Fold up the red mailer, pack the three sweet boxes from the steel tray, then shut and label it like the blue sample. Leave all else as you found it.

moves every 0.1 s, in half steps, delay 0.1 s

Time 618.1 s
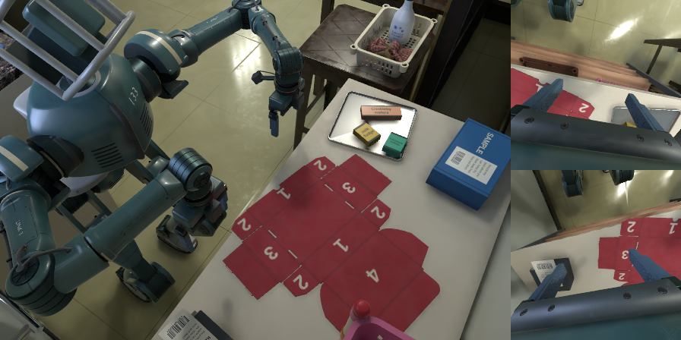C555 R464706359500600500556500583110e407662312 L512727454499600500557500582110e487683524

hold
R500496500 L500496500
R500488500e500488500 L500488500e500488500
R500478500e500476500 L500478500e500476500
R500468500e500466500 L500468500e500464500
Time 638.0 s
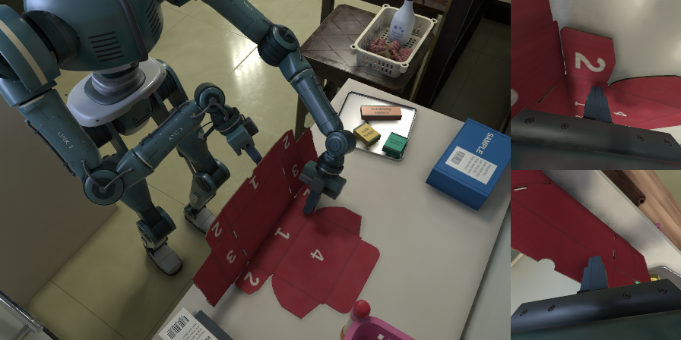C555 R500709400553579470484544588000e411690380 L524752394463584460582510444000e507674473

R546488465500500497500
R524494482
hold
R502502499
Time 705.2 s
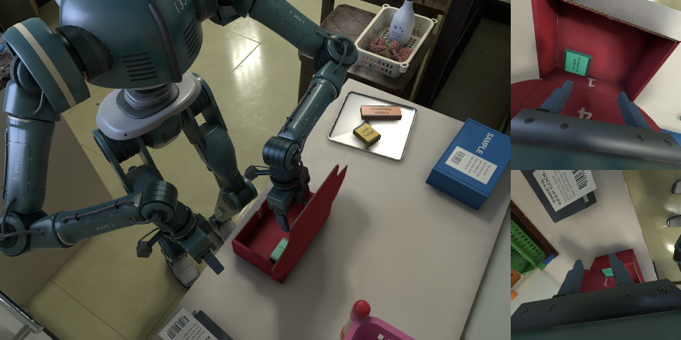C555 R468713341535592484441534573045e377682346 L517724381515598489552501585080e543665454

L552498595504488505500
L552500595504488505500
L553498594501488504500
L553498594501490504500e518470602
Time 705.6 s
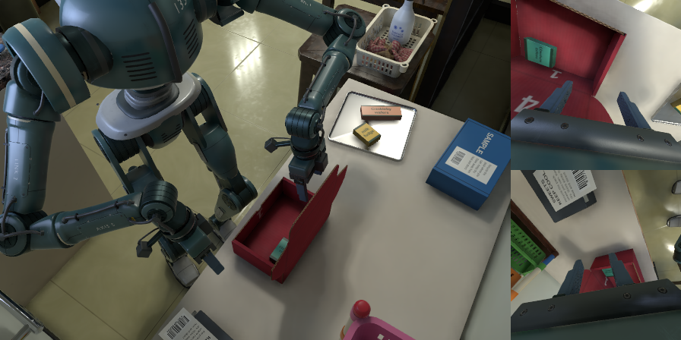C555 R468713341535592484442535573045e377682346 L528724401513599492545502589080e549662475

L553498594503490503500e512462599
L555500593503488503500
L558502590504488505500
L562502589502490506500
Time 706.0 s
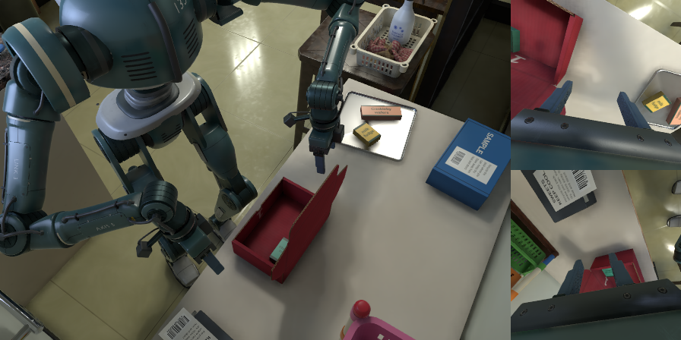C555 R468713341535592484442535573045e377682346 L540724422511599494537501593080e550654497

L564504588501488504500
L565506586503488503500
L567506585503488503500
L568506584501488504500
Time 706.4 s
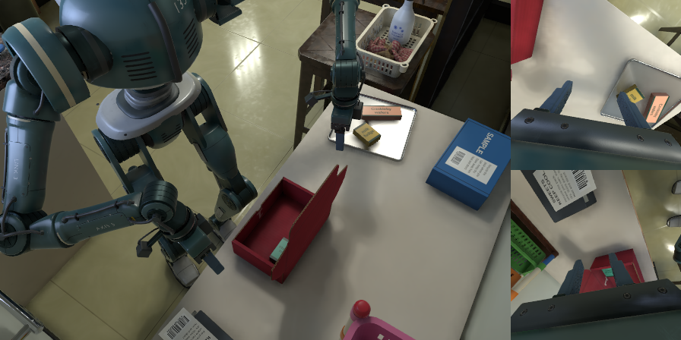C555 R468713341535592484442535573045e377682346 L554725441508600496529501596080e545645514

L568506584501488504500
L570506582504488505500
L570508582504488505500
L570508582501488504500
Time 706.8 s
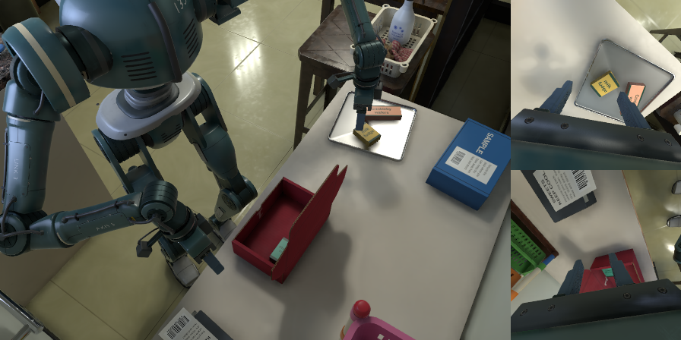C555 R468713341535592484442535573045e377682346 L567726457505600498521501598080e542640521

L570506582501488504500
L569506581501488504500
L567506579503488503500
L554506564503490503500
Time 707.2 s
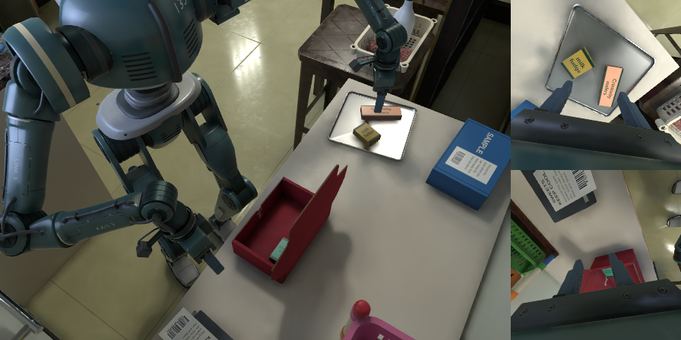C555 R468713341535592484442535573045e377682346 L584728477501600499511501599080e539636526

L538504546501494502500
L521502524501496502500
L508500509
hold
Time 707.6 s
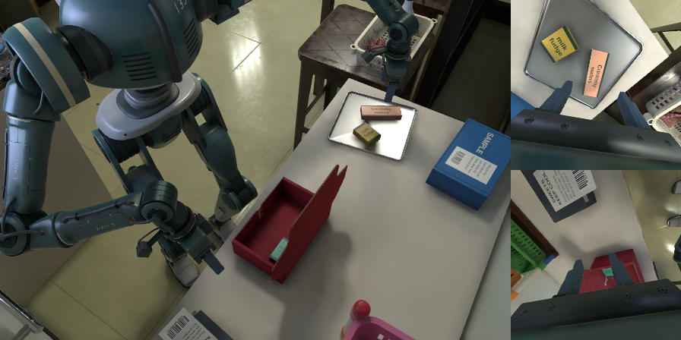C555 R468713341535592484442535573045e377682346 L589728483500600500507500600080e539636526

hold
L500522500500500500497
L500544497500498500496
L500562497500498500497
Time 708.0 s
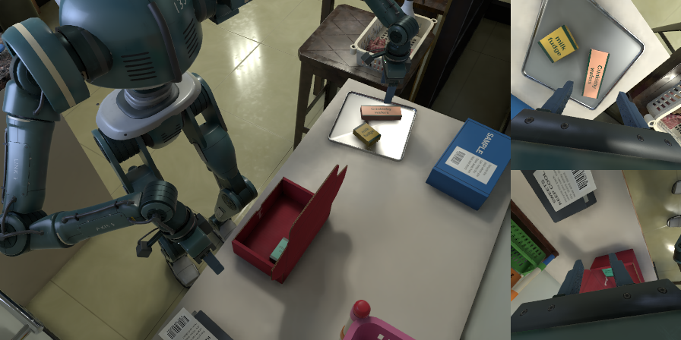C555 R468713341535592484442535573045e377682346 L589731483500600500507500600076e540637525

L500570497
L499566498500498500497
L499556498e509524476
L500540500500500497497e508516482
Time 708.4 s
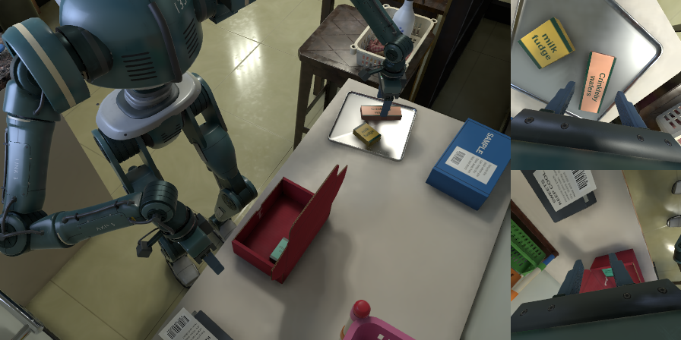C555 R468713341535592484442535573045e377682346 L589747483499600500505500600071e543645519

L502528499
L500516500500500500497
hold
L500500500500500500497
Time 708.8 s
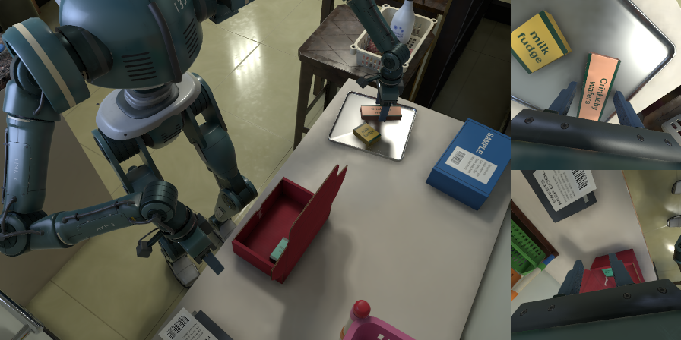C555 R468713341535592484442535573045e377682346 L589751483500600500506500600065e543647517

hold
L500500500500500500497
hold
L500500500500500500497
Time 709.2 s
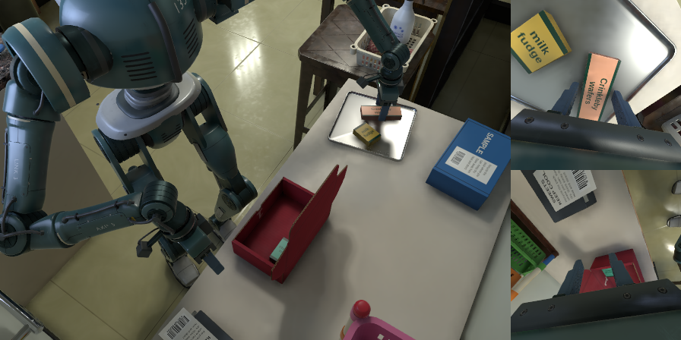C555 R468713341535592484442535573045e377682346 L589751483500600500506500600059e543647517

hold
L500500500500500500497
hold
L500500500500500500497
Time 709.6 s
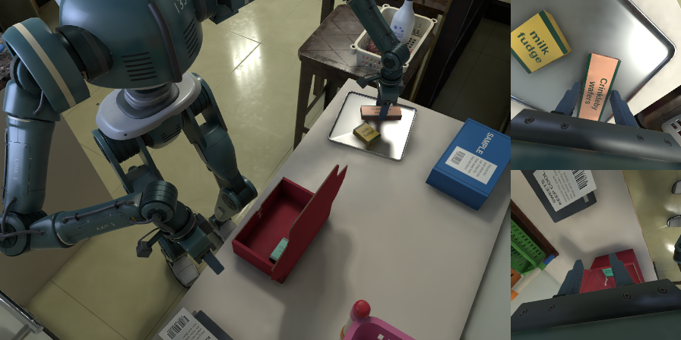C555 R468713341535592484442535573045e377682346 L589751483500600500506500600053e543647517

hold
L500500500500500500497
hold
L500500500500500500497
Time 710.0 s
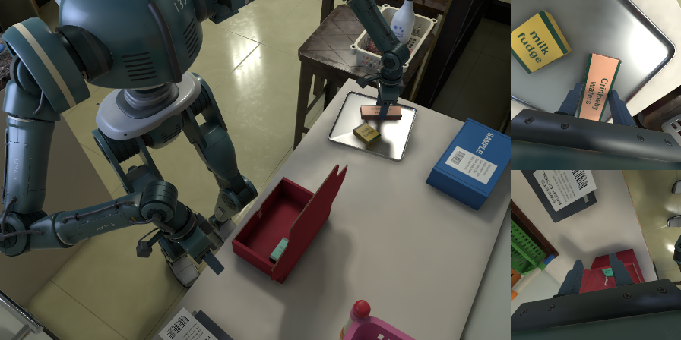C555 R468713341535592484442535573045e377682346 L589751483500600500506500600046e543647517

hold
hold
L500500500500500500496
L500500500500500500509
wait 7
L502500499
hold
hold
hold
L500476500500500500508
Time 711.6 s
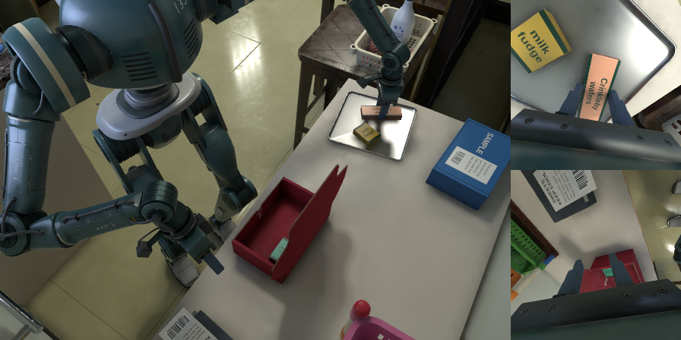C555 R468713341535592484442535573045e377682346 L589751483500600500506500600045e543647517

L500448500
L500420500
L493408495
L480410477500504500500
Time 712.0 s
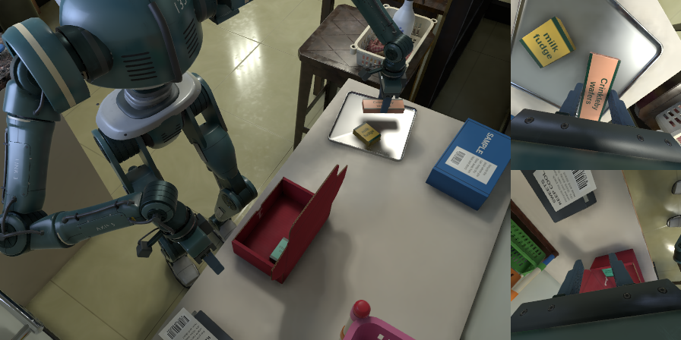C555 R468713341535592484442535573045e377682346 L589738482500600500506500600045e541639523

L463426458500508500500
L446456436500510500500
L434482422501512502500
L429496416500512503500
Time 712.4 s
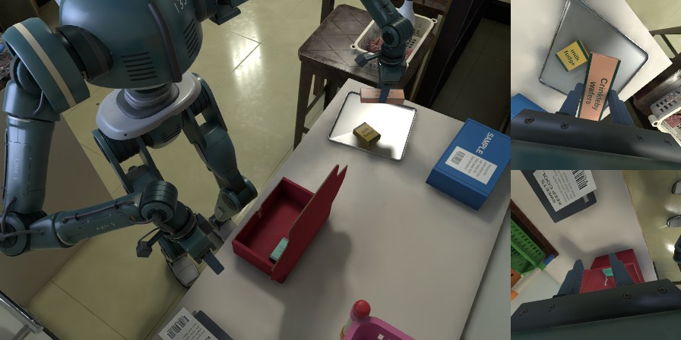C555 R468713341535592484442535573045e377682346 L580725472501600500512500599045e540636525

L430496415498512501500
L428498415500514500500
L428498415500514500500
L429498416498512501500e521528455
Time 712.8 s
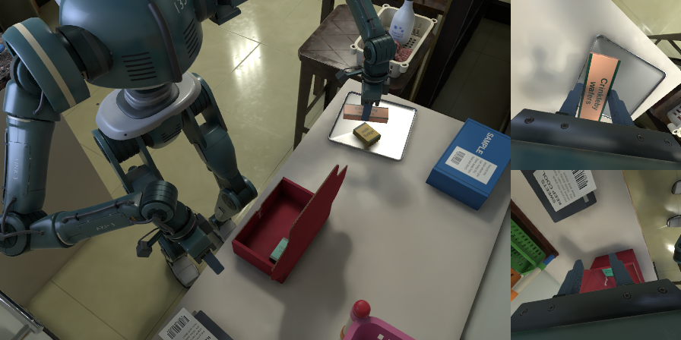C555 R468713341535592484442535573045e377682346 L565724453500600500521499598045e544642518

L429498416498512501500e523526445
L430498415500514500500
L429498413500514500500
L430500415500514500500
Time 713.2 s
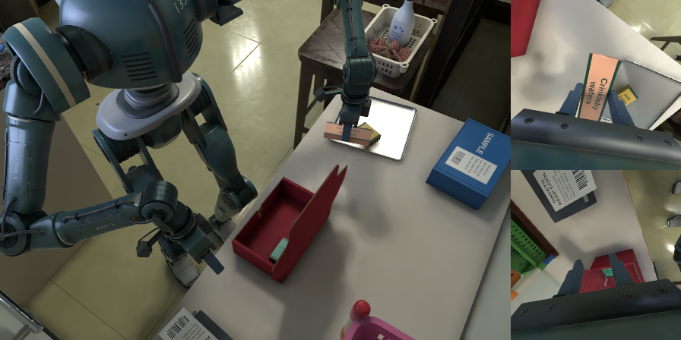C555 R468713341535592484442535573045e377682346 L549724434500600500531500595045e549649505

L432500413498516501500
L432500413498518501500
L432502413500516500500
L433504412500518500500e497528399
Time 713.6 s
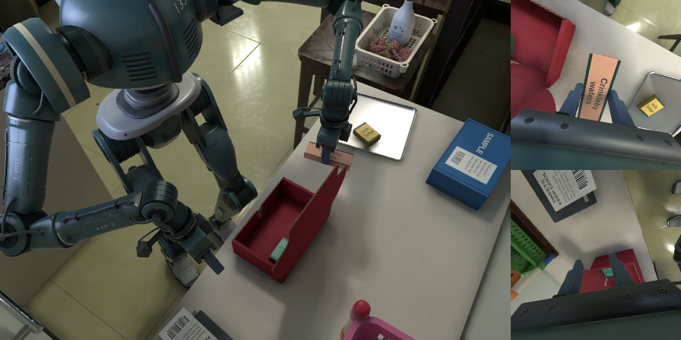C555 R468713341535592484442535573045e377682346 L535724415500600500542500591045e550657485

L433504412500518500500
L436506412500518500500
L440514420498518501500
L458538443497512500500
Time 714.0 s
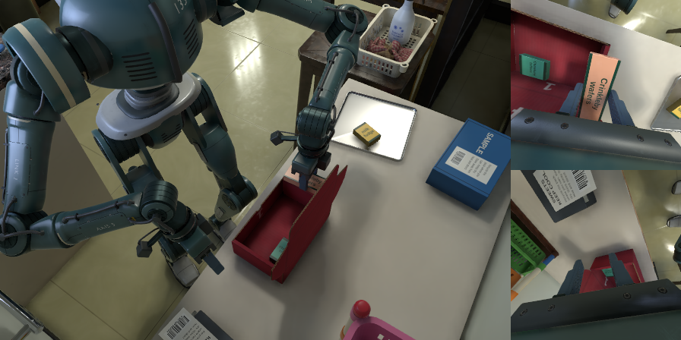C555 R468713341535592484442535573045e377682346 L522725398500600501553500585045e548662469

L478564472499506498500
L494576490
L499576498e483526493
L501570502e486520496
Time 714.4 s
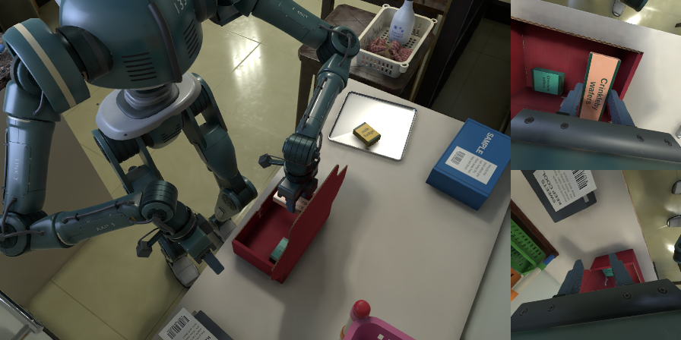C555 R468713341535592484442535573045e377682346 L516739390500600500558500582045e542669459

L501560502
L501544502
L500528500
L500514500
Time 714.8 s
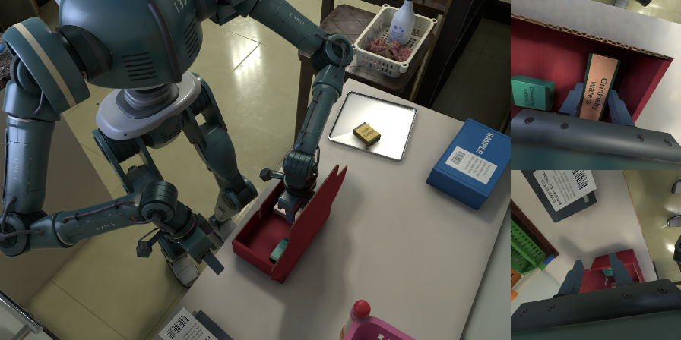C555 R468713341535592484442535573045e377682346 L517750390500600500558500582045e540673458

hold
hold
R502500499 L500500500
hold
hold
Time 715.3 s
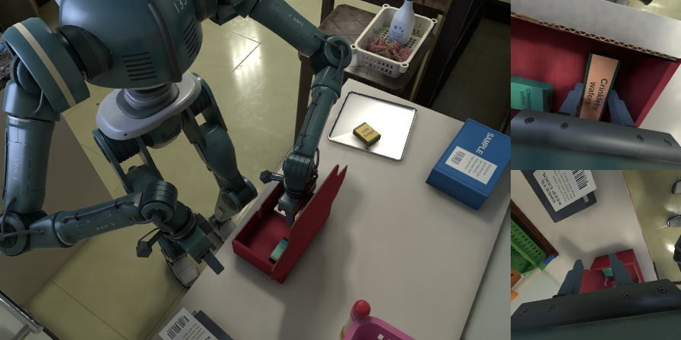C555 R468713341535592484442535573045e377682346 L516751390501600500558500582045e539673458

hold
L500500500500500500513
hold
hold
hold
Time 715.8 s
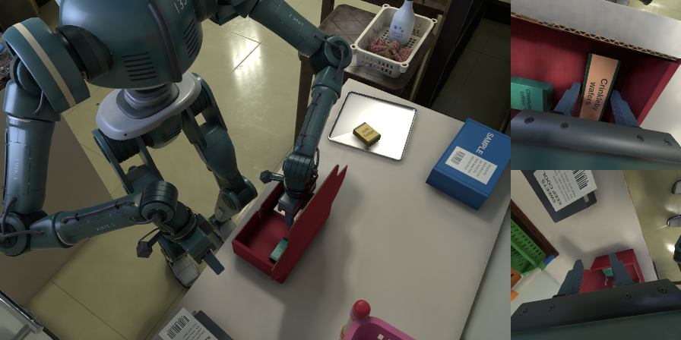C555 R468713341535592484442535573045e377682346 L516751390501600500558500582058e539673458

hold
L500492500
L500478500
L500456500
L500438500501500502500
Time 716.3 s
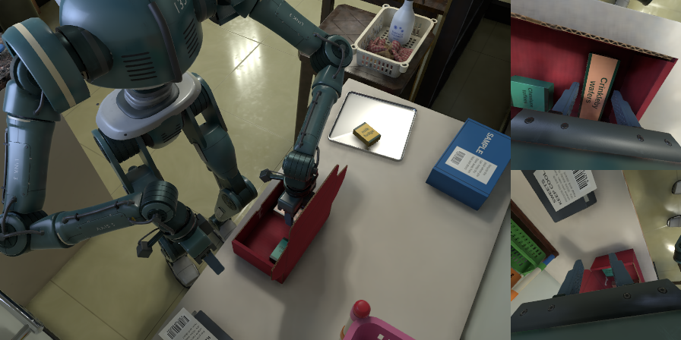C555 R468713341535592484442535573045e377682346 L516748390501600500558500582058e541671459

L500422500
L501410502
L517424522500504500500
L538448546500506500500e532460552
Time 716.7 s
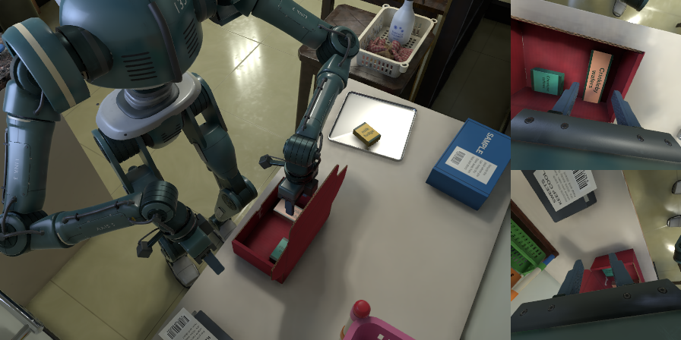C555 R468713341535592484442535573045e377682346 L517730391500600500558500581058e545665462

L555476566500508500500
L565494574500510500500
L566504578501510502500
L567504579502510499500
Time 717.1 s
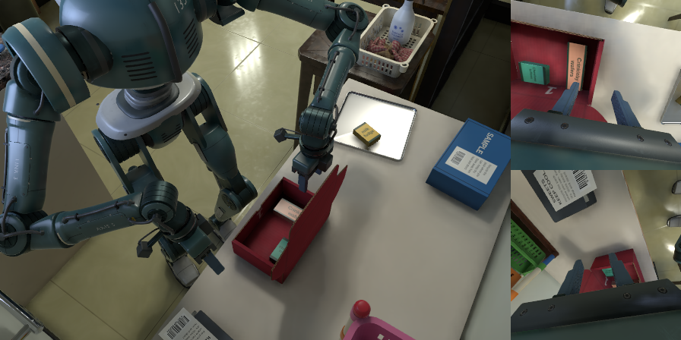C555 R468713341535592484442535573045e377682346 L529726405500600500563500577058e550658480

L567504579502510499500
L567504579500512500500
L569504578500512500500
L567504579500510500500
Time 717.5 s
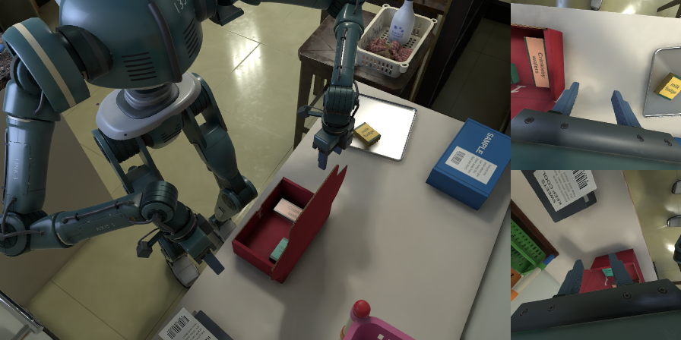C555 R468713341535592484442535573045e377682346 L542726421500600500569500573058e550654494

L566504578502510499500
L569504578502510499500
L566504578500510500500
L567504579500510500500
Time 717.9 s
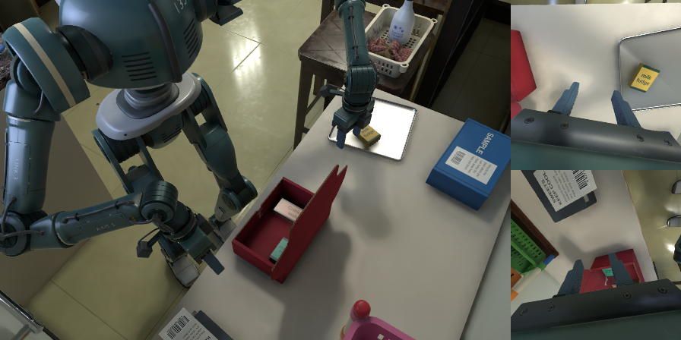C555 R468713341535592484442535573045e377682346 L558727440500600500575500566058e546646512

L566502578502510499500
L563504575502510499500
L553502560500508500500
L538502544500506500500
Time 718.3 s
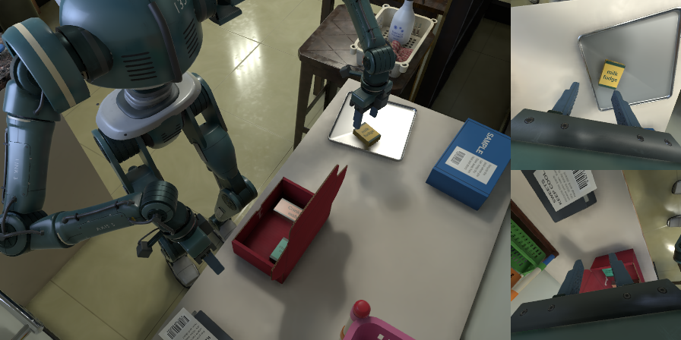C555 R468713341535592484442535573045e377682346 L572728457500600500579500561058e543641519

L520502523
L508500509
hold
hold
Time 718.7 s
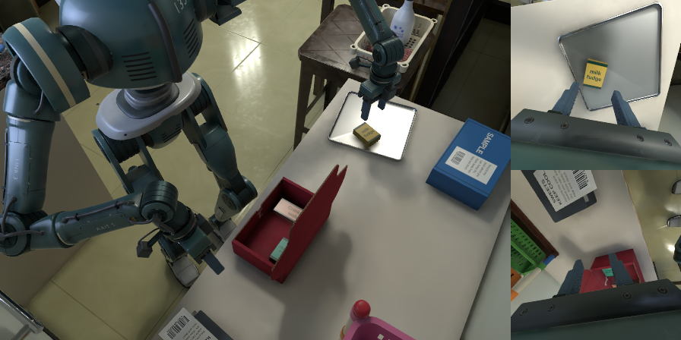C555 R468713341535592484442535573045e377682346 L575728461500600500581500559058e543640520

L499520498500500500507
L497544497
L499564498e510518478
L499572498
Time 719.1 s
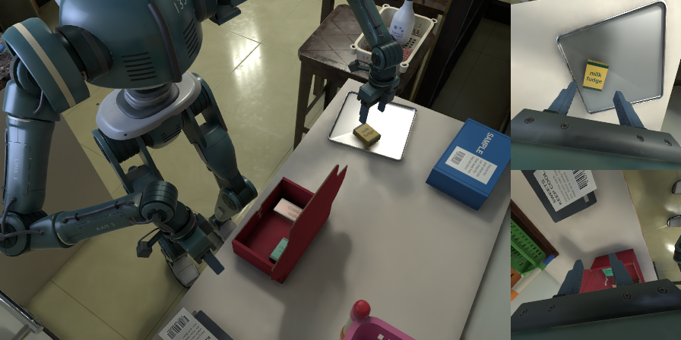C555 R468713341535592484442535573045e377682346 L575733461500600500581500559065e543642519

L500564497
L499556498
L500540500
L500530500
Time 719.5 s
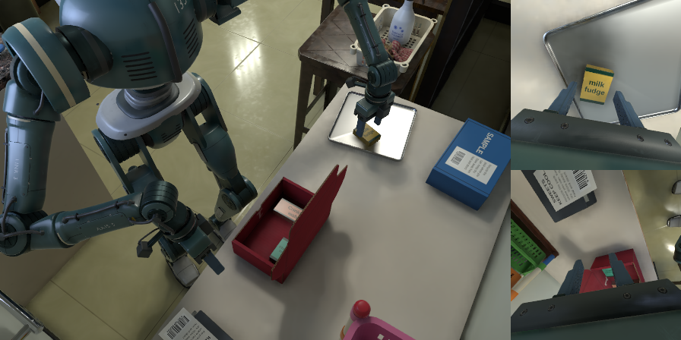C555 R468713341535592484442535573045e377682346 L575747460500600500581500559065e545647514

L501516502
hold
hold
L500498500
